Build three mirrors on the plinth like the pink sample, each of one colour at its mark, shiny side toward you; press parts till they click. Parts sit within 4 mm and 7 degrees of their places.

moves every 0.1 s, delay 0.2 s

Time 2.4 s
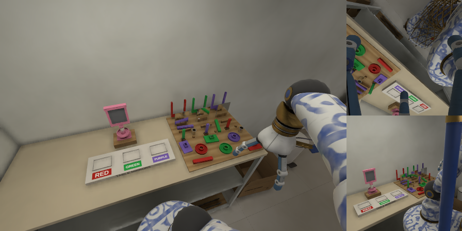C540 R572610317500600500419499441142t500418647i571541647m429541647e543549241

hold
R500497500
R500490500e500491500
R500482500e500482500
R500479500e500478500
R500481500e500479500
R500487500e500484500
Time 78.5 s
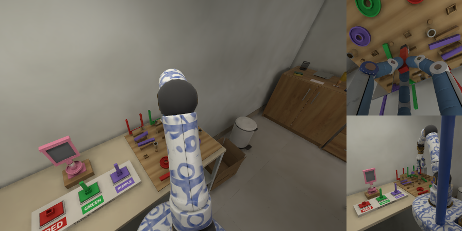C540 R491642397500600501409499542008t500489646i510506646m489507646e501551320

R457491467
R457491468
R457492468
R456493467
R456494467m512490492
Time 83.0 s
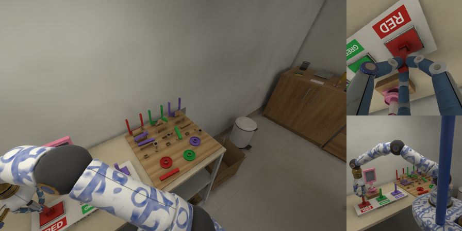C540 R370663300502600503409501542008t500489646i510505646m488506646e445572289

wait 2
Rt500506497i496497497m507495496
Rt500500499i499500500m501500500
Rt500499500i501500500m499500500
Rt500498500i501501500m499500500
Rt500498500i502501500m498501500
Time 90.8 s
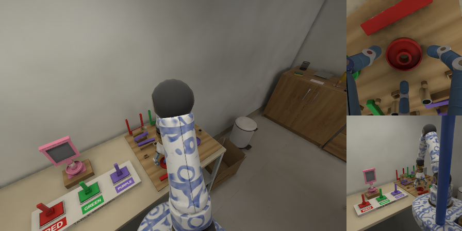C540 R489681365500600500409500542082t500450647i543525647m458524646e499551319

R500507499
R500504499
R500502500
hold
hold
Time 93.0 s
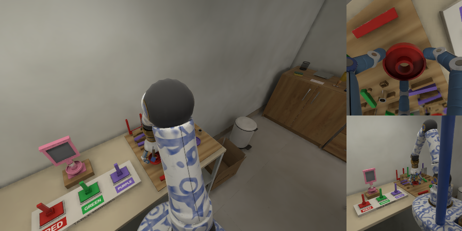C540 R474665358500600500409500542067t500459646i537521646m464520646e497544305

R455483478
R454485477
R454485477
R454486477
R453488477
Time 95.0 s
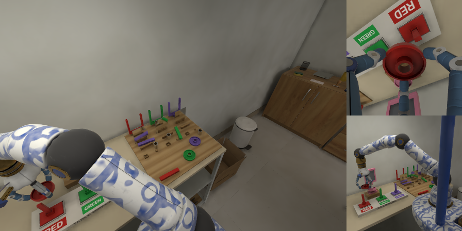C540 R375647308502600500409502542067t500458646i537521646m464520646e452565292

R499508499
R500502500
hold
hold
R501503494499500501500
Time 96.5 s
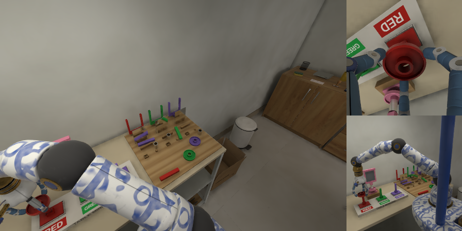C540 R370659301500600499409500542067t500458646i537521646m464520646e447570290

R500517500
R500518500
R500518500
R500519500
R500518500
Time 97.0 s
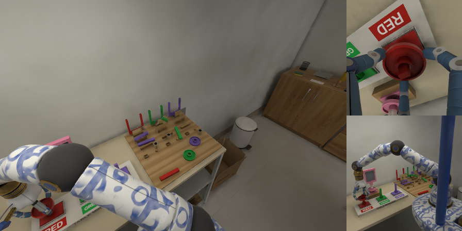C540 R370668301500600499409500542067t500458646i537521646m464520646e445573290

R500514500
R501511500
R501506500
R500502500
R500501500
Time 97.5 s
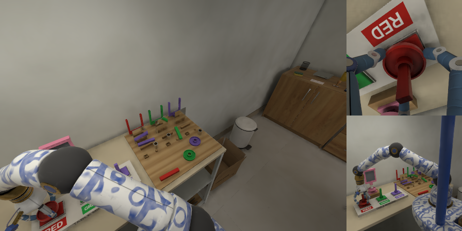C540 R370676301500600499409500542067t500459646i537521646m464520646e443577291

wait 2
Rt500504499i495497499m505497499
Rt500499500i499500500m501500500
Ri501500500m499500500
Rt500498500i501501500m499501500
Rt500498500i502501500m498501500
Rt500497500i502502500m498502500
Rt500496500i504503500m496503500
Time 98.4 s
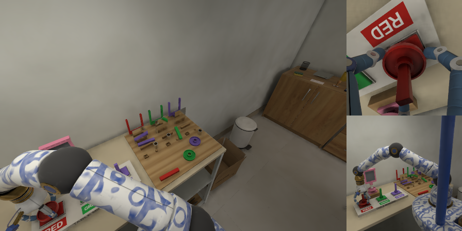C540 R370676301500600499409500542072t500456646i539522646m462522646e443577291

Ri503502500
hold
hold
R500495500
R501487500
R506479499t500498500i501501500m498501500
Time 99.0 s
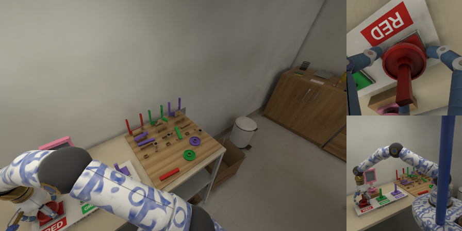C540 R370676301500600499409500542080t500452646i542524646m459524646e443577291

R514475498
R526475498
R539478498
R548481499
R552486501
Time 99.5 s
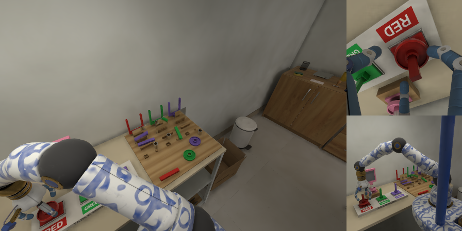C540 R378665300499600499409499542083t500451646i543525646m457525646e453563290

R553490504
R554492507
R554494510
R553496513
R552498516
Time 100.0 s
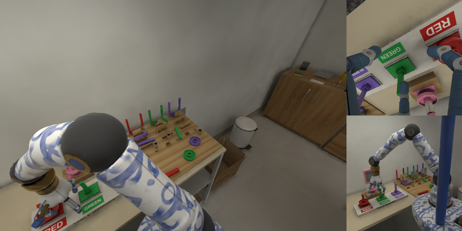C540 R403659302498600500409499542083t500451646i543525646m457525646e470549288

R551499519
R550500522
R549501525
R548502527
R547502529
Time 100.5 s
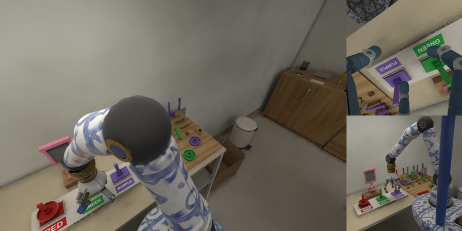C540 R431657311498600499409499542083t500451646i543525646m457525646e488541286

R545503531
R544503532
R544504534
R543504534
R542505535
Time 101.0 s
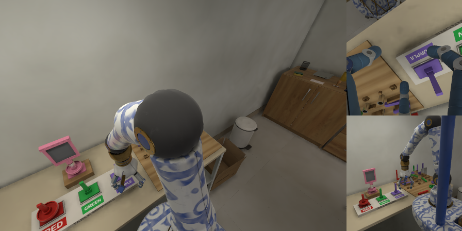C540 R456659326498600499409499542083t500451646i543525646m457525646e499538287

R542505536
R542506536
R542507536
R541507536501500498500
R542507535
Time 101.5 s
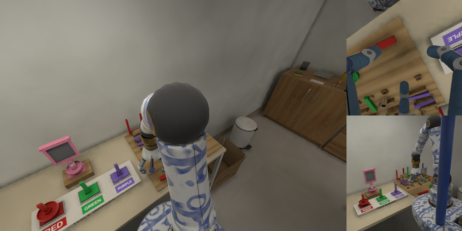C540 R479662345498600498409499542083t500451646i543525646m457525646e501540294

R543508534
R543510533
R544511532
R543512530
R540513526
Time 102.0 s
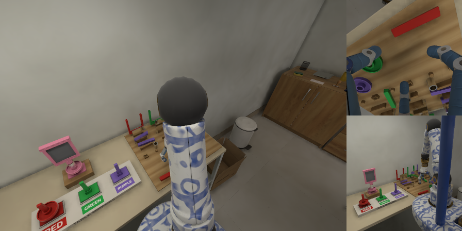C540 R501666363499600499409500542083t500451646i543525646m457525646e504544308

R535514522
R526514515
R517514509
R508510504
hold
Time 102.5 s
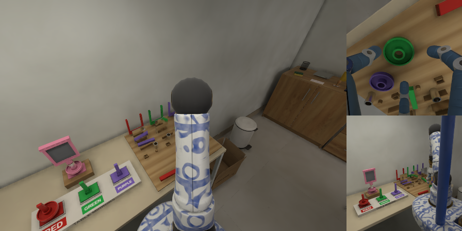C540 R521673376499600499409500542083t500451646i543525646m457525646e511551321

R500500500
hold
hold
R500506501
R499513501
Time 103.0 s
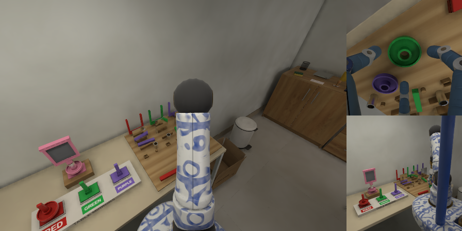C540 R523676377500600499409500542083t500451646i543525646m457525646e512553323

R499517500
R499517500
R500515500
R500512500
R500507499
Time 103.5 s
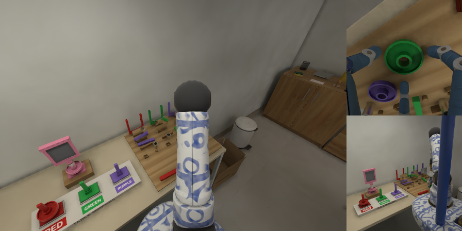C540 R523683377500600499409500542083t500451646i543525646m457525646e512556328

R500504500
hold
hold
Rt500503500i498499500m502498500
Rt500509500i493496500m507496500
Rt500512500i490494500m510494500
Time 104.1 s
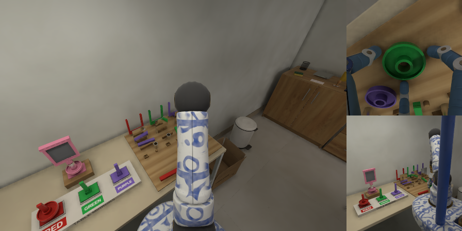C540 R523686377500600499409500542083t500451646i543525646m457525646e512558330

Rt500502500i498499500m502499500
Rt500503499i494496499m506497499
Rt500507499i490494498m509495498
R500498500t500509499i489493498m511494498
R500491499
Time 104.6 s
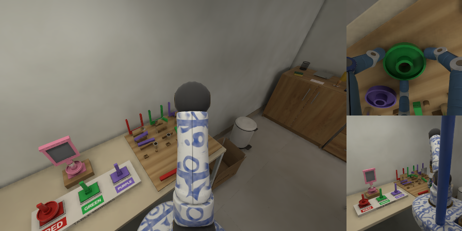C540 R523686377500600499409500542069t500458646i537522646m463521646e512558330

R499481499e495490489
R492471496m509495498e491485481
R482465493
R471465488
R462469484
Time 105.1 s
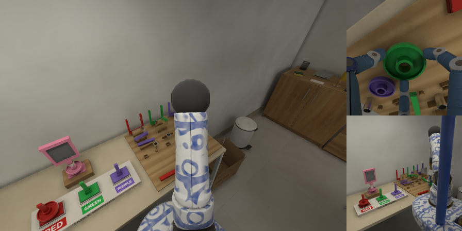C540 R520677376500600500409500542067t500459646i537521646m464521646e510554325

R456474482
R453477481
R451481481
R450483481
R449485480
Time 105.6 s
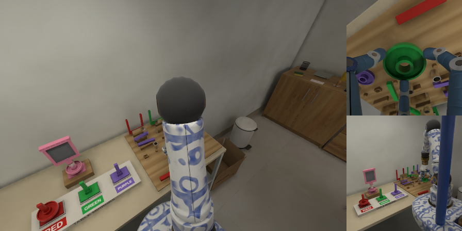C540 R498661367500600500409500542067t500459646i537521646m464521646e503544308

R450487479
R450489480
R449490480
R448490480
R448491479
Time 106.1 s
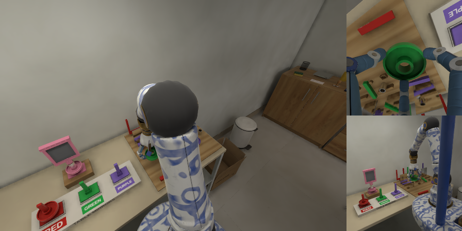C540 R471654356501600500409501542067t500459646i537521646m464521646e498541298

R449493479
R450493480
R449494480
R449495479500500501500
R449496479
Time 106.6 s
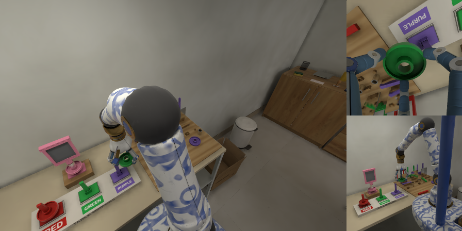C540 R443650345501600500409501542067t500459646i537521646m464521646e491542295

R449497480
R448499480
R450501480
R456505482i490493497m508494498
R464508486
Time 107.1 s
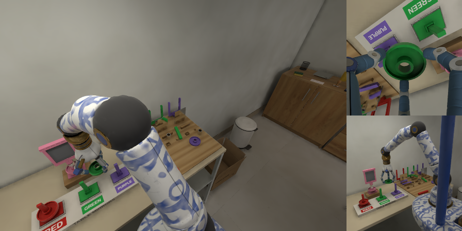C540 R415649334501600500409501542067t500459646i537521646m464521646e478547296

R476510491
R487510495e489506498
R495506498t500508498i491493498e495502497
hold
R501501500500500501500
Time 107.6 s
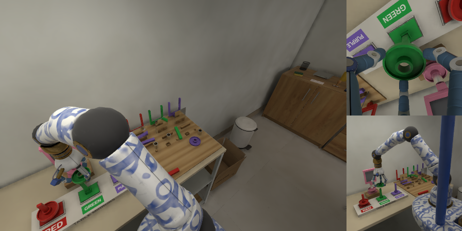C540 R400653328501600500409501542067t500458647i536521646m464520646e466554296

R501500501
hold
R500500499
R500503493
R500505488
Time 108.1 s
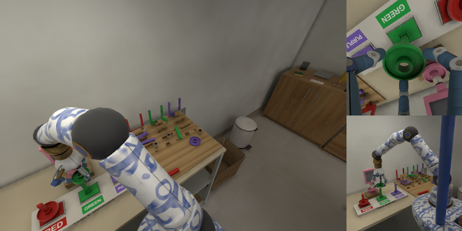C540 R400654328500600500409500542067t500458646i536521646m464520646e466554296

R500507489
R500507493
R500506497
R500504499
R500504500
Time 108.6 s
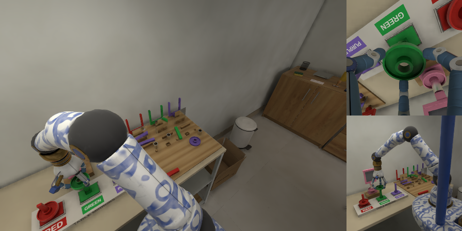C540 R400657323500600500409500542067t500458646i536521646m464520646e466554295

R501506500i492493498m509496498
R501508500
R500510500
R500513500
R500516500
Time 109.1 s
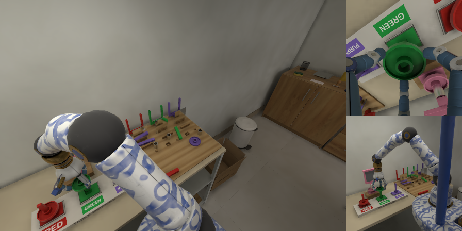C540 R400660323500600500409500542067t500458646i537520646m465520646e465555295

R500518500
R500519500m507495499
R500519500
R500517500
R500514500
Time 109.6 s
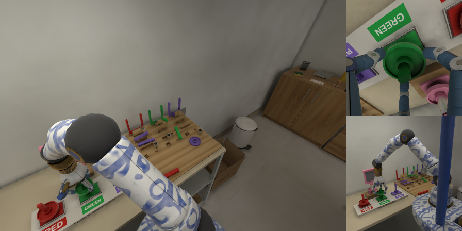C540 R400670323500600500409500542067t500458646i537520646m464520646e461558297

R500511500
R500506500
R500503500
hold
hold
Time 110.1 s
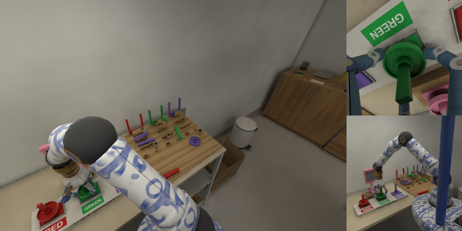C540 R400676323500600500409500542067t500458646i537520646m464520646e458561298

Rt500506499i493495499m506496499
Rt500502500i498498500m502499500
Rt500499500i501500500m499500500
Rt500499500i501501500m499501500
Rt500498500i502501500m498501500
Rt500498500i502501500m498501500
Rt500496500i503502500m496503500
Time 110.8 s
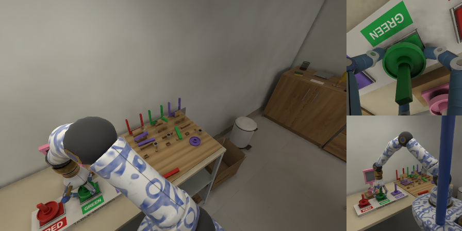C540 R400676323500600500409500542070t500456646i539521646m463521646e458561298

hold
Ri502502500m497502500
hold
R500498500
R500490500
R502481500t500498500i501501500m498501500
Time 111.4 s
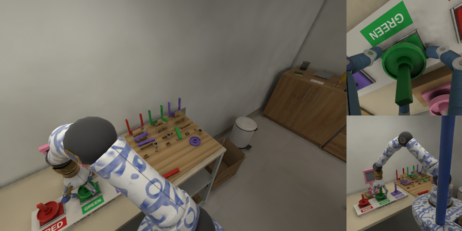C540 R400676323500600500409500542079t500452646i542523646m459524646e458561298

R506470503
R511462507
R521460512
R530462517
R537468522
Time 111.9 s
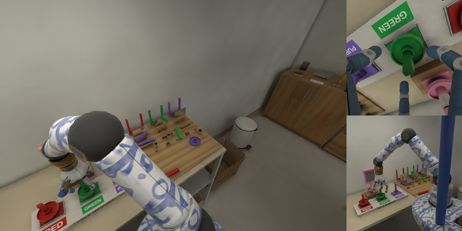C540 R403664325499600500409499542082t500451646i542524646m458525646e465555296

R541475525
R544480527
R546485527
R547489528500500498500
R547492529
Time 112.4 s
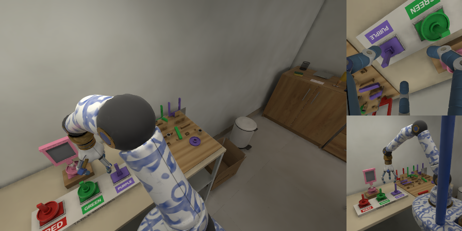C540 R422648337499600500409499542083t500450646i542524646m457525646e482545295

R547495529
R547497528
R547499528
R547501528
R547502528
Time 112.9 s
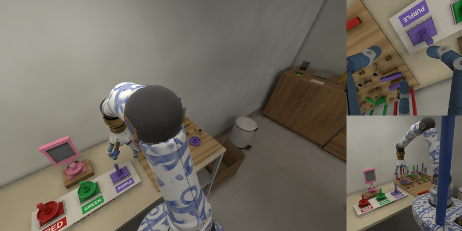C540 R448644352499600500409500542083t500450646i542524646m457525646e493542296

R547503528
R547505528
R547507528
R546509528
R546510528
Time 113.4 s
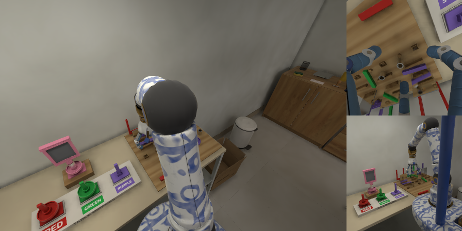C540 R474645367499600499409500542083t500450646i542524646m457525646e498542301

R546511527
R546512527
R545514527
R545516527
R544518526
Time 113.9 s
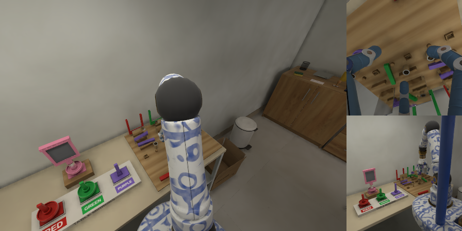C540 R499651383499600499409500542083t500450646i542524646m457525646e503547313

R543520526
R542524525e512523529
R539527523
R531528519
R523527514
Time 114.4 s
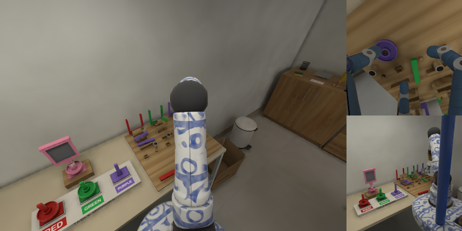C540 R523662397499600499409500542083t500450646i542524646m457525646e510557329

R513523509
R506517504
R501509501
hold
hold
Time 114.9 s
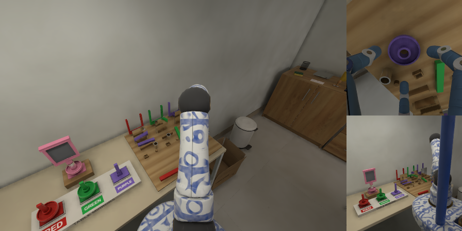C540 R534675404500600499409500542083t500450646i542524646m457525646e516567338

R500499500
R500500500
R500506500
R499513500
R499518500
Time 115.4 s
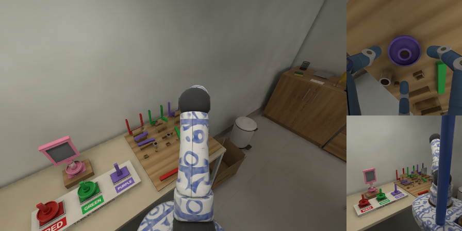C540 R534676404500600500409500542083t500450646i542524646m457525646e516567339

R500519500
R500515499
R500511500
R499507500
R500504500
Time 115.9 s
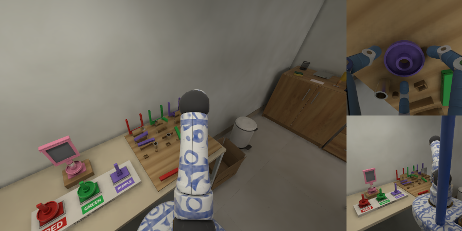C540 R534685404500600500409500542083t500450646i542524646m457525646e516571342

hold
hold
Rt500503500i497499500m503499500
R499500500t500509500i493496500m507496500
Rt500512500i490494500m510494500
R500500500t500503500i496498500m504498500
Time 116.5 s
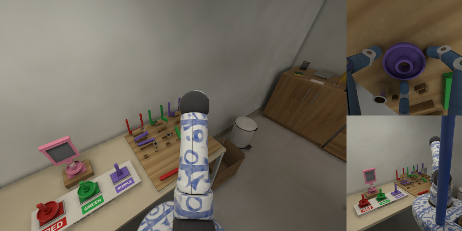C540 R534686404500600500409500542080t500452646i541524646m458524646e516572342

Rt500504499i493496499m507496499
Rt500508499i489493498m511493498
R500498500t500508499
R500491500
R498483499t500508498i490495498
R491477495
R482474490
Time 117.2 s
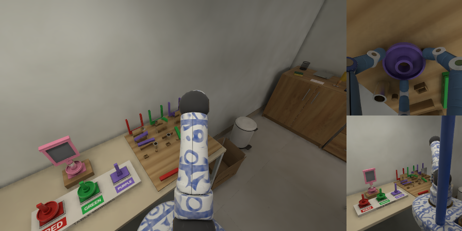C540 R534685404500600500409500542068t500458647i536520646m464521646e516572342

R471473485
R462474480
R457476477
R456479477
R455482477
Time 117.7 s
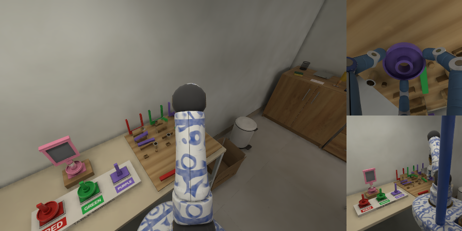C540 R522671397500600500409500542067t500458646i536521646m463521646e510560332

R454483476
R454484476
R454485476
R454487476
R453488476
